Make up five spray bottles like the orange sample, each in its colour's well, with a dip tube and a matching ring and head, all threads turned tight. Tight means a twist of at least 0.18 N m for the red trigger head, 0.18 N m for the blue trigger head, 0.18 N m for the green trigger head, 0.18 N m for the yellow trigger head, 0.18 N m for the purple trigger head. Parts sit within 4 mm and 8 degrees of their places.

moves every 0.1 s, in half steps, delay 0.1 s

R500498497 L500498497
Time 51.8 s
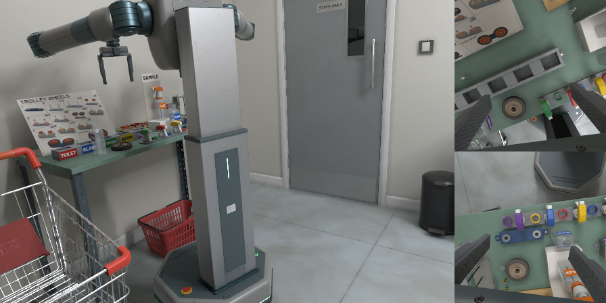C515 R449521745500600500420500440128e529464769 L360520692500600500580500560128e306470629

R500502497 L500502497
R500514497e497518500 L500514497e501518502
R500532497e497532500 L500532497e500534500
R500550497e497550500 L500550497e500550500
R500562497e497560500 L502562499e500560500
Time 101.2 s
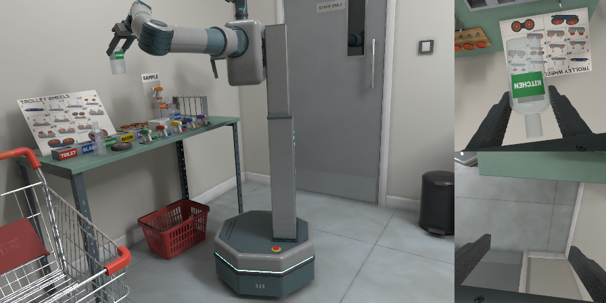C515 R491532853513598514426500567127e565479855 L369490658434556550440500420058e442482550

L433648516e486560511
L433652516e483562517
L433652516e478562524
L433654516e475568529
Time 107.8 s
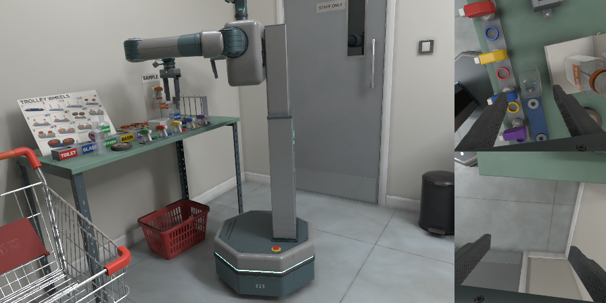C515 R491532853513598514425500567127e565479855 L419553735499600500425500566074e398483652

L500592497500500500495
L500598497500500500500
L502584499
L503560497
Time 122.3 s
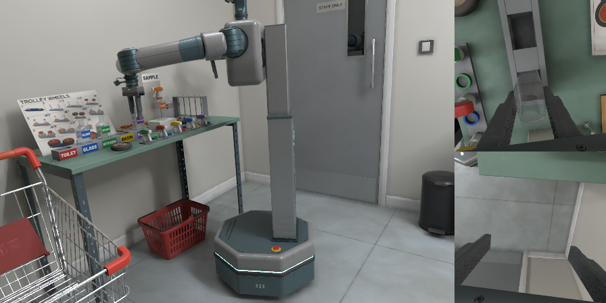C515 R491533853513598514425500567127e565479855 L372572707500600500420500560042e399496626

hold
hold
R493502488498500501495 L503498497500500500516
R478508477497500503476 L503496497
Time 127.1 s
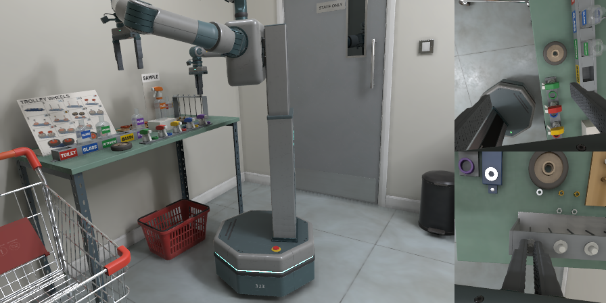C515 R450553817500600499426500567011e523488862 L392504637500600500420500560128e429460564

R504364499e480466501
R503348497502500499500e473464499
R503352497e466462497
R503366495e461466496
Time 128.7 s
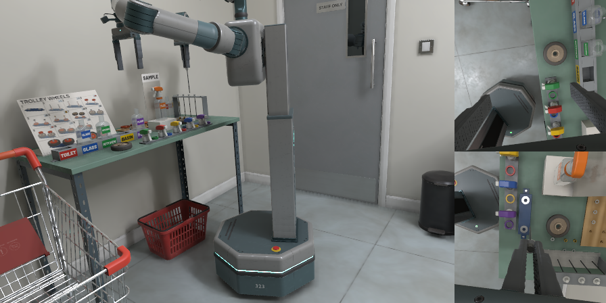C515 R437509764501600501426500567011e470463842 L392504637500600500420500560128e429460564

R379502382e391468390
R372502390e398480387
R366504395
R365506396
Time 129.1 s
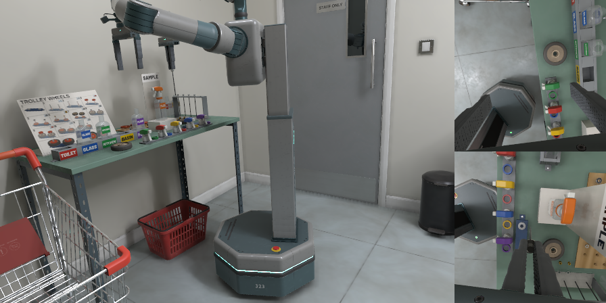C515 R415509743501600500426501567011e447457820 L392504637500600500420500560128e429460564

R363506398
R365508399
R368510397
R371512394
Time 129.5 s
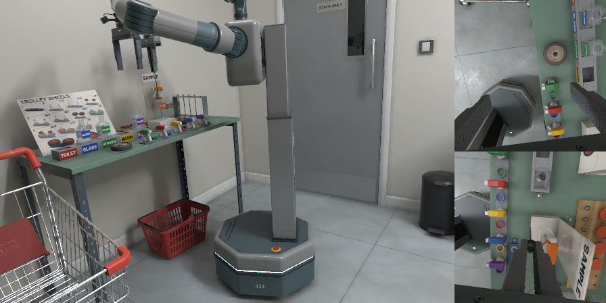C515 R393510727501600500426501567011e434458799 L392504637500600500420500560128e429460564

R383514394
R397518401
R425520422
R450520446
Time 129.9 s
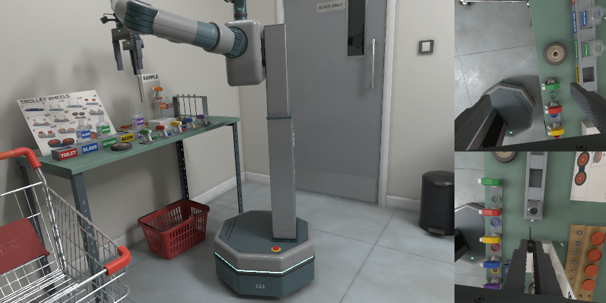C515 R378512712501600500426501567011e427459782 L392504637500600500420500560128e429460564

R473516473
hold
hold
hold
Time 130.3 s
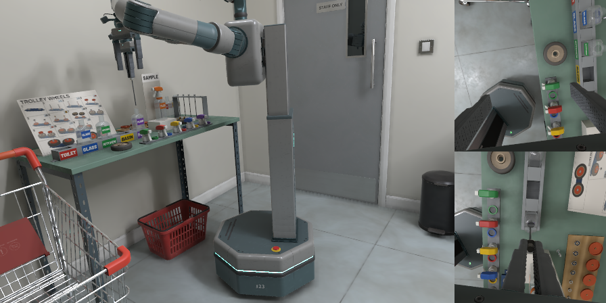C515 R373515706500600500426500567011e425460773 L392504637500600500420500560128e429460564

hold
R503498500
hold
hold
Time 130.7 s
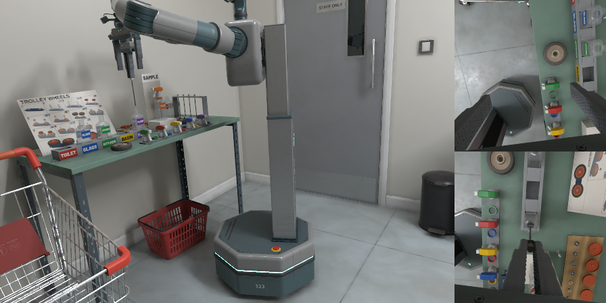C515 R372515706500600500426500567011e425460773 L392504637500600500420500560128e429460564

R504498505
hold
R504498505
hold
hold
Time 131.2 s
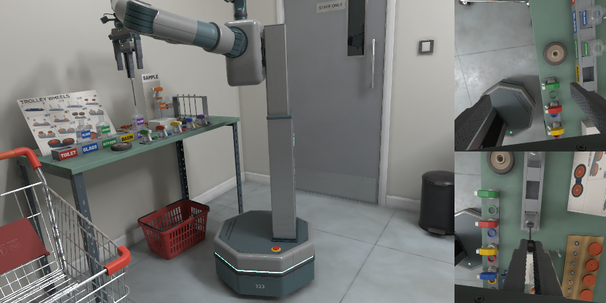C515 R372515707500600500426500567011e425460773 L392504637500600500420500560128e429460564

R505510503
R504524505
R504544505
R503562503
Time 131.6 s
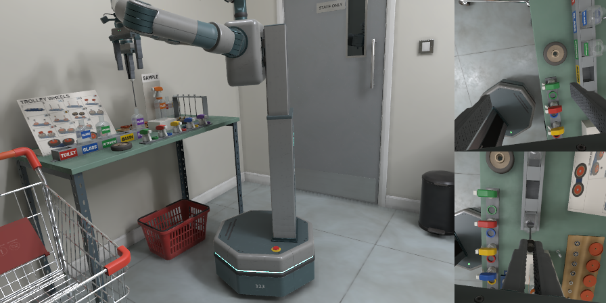C515 R373517707500600500426500567011e425461773 L392504637500600500420500560128e429460564

R504590502
R503614503
R504632502
R503634503
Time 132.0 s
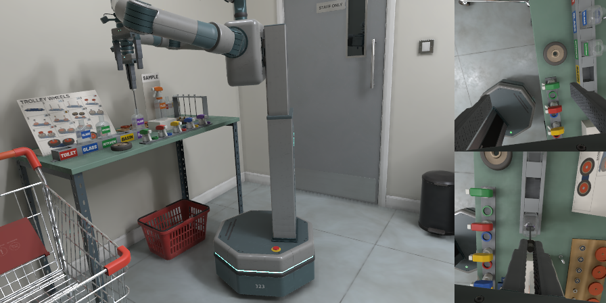C515 R373532707500600500426500567011e424469775 L392504637500600500420500560128e429460564

R504616502
R504590502
R504562502
R504538502
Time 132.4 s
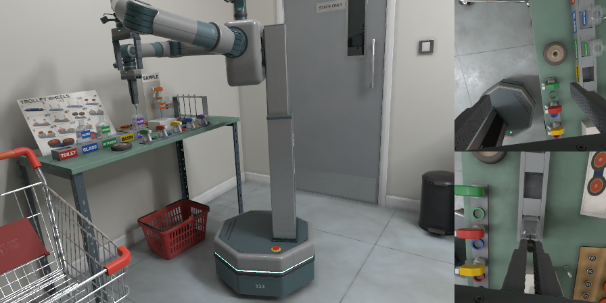C515 R373552707500600500426500567011e423481776 L392504637500600500420500560128e429460564

R501520502
hold
hold
hold
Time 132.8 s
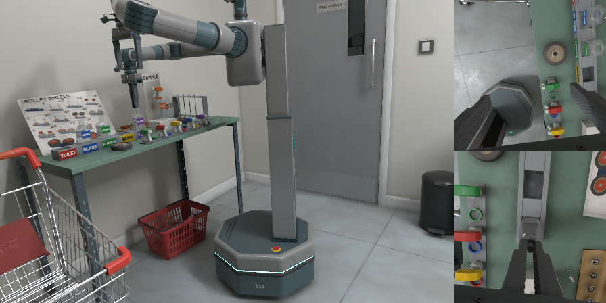C515 R373554707500600500426500567011e423483776 L392504637500600500420500560128e429460564

R504498502
hold
hold
hold
R504498502500500500513
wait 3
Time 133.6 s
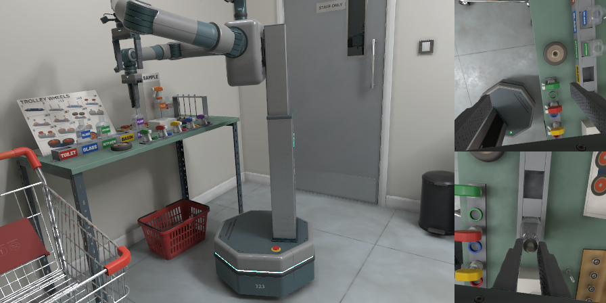C515 R373554707500600500426500567024e423483776 L392504637500600500420500560128e429460564

R501490502
R501476502
R496458511500498500500
R489440530500492500500
R471434563500486500505
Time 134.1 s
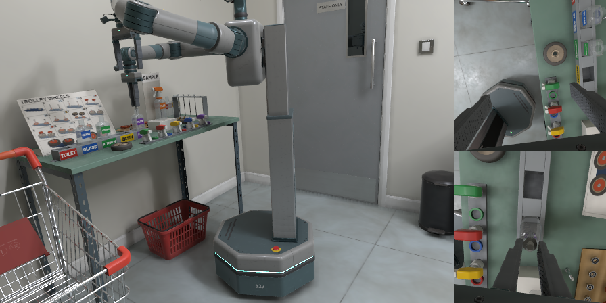C515 R372552707500600500425500567024e423482776 L392504637500600500420500560128e429460564

R455438597500478500500
R444452624500470500504
R440464644500466500500
R443476651500464500503
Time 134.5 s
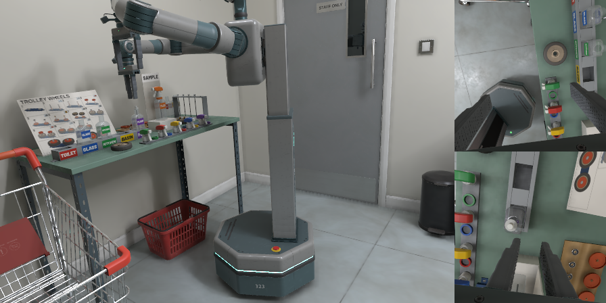C515 R365542722500600500417500556033e426476784 L392504637500600500420500560128e429460564

R447484656500464500500
R454488658501464502504
R459492661501464502500
R466496663501464502504
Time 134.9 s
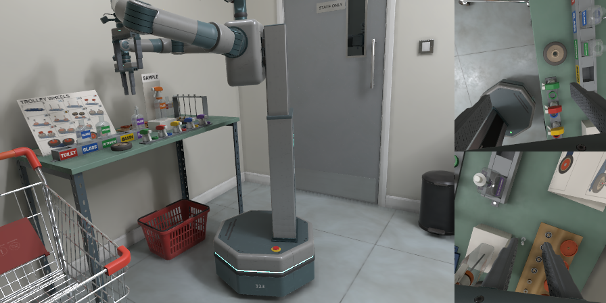C515 R356539747500600500408500539040e429475794 L392504637500600500420500560128e429460564

R475500667501464502500
R484502666501464502503
R493502667500464500500
R503504666500464500504
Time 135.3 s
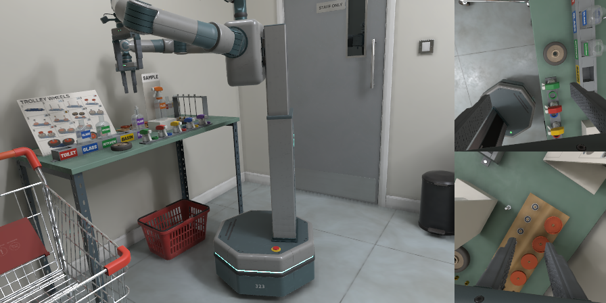C515 R351539773500600500402500520047e433476803 L392504637500600500420500560128e429460564

R511506667500464500500
R521508667501464502503
R530508665501464502500
R540508661501464502504
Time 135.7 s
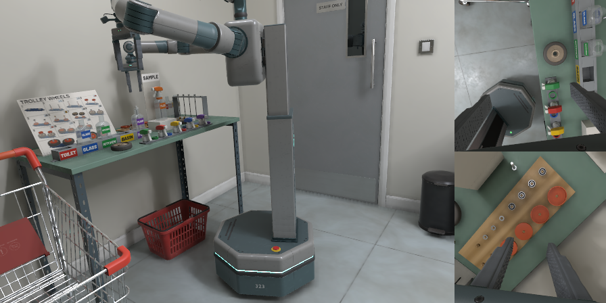C515 R352540797500600500400500502054e437477810 L392504637500600500420500560128e429460564

R549508659501464502500
R558510655500464500504
R567510653500464500500
R574512649500464500503
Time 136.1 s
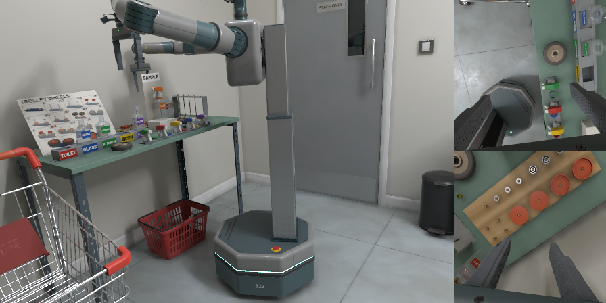C515 R359542822500600500402500482062e445478822 L392504637500600500420500560128e429460564

R582512645501466502500
R588514640503466500504
R595514637502464499500
R599516631502464499504
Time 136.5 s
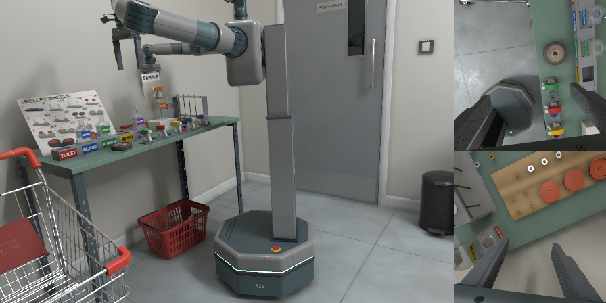C515 R372545849499600500408499461069e459480836 L392504637500600500420500560128e429460564

R604518629500464500500
R604520619500466500500
R602522608500468500500
R586522585500474500503
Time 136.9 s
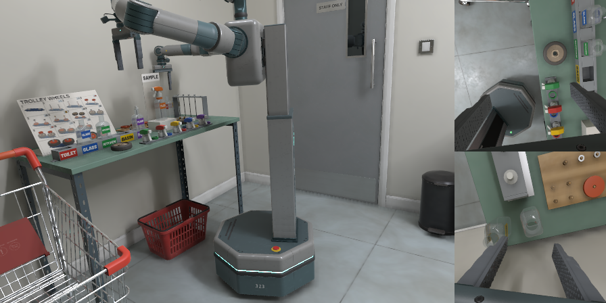C515 R388548869500600500417500444073e472482846 L392504637500600500420500560128e429460564

R563522560500482500500
R539518535
R520512515502494499500
R509504505
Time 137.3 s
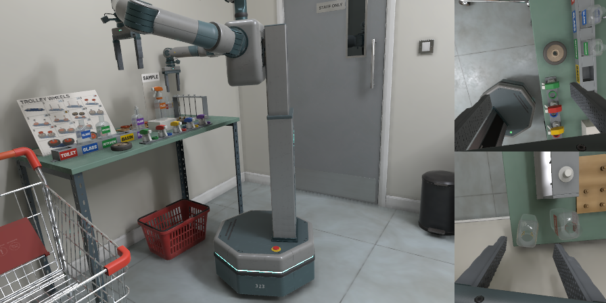C515 R398551879500600499423499436076e478483849 L393504638500600500420500560128e429460564

hold
hold
hold
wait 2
R501496494
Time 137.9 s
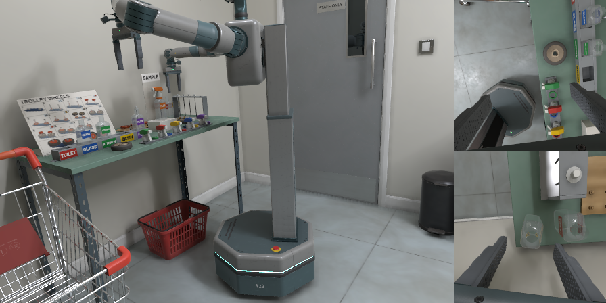C515 R399552880500600500424500435076e479484850 L392504637500600500420500560128e429460564

hold
hold
hold
hold
R502514496
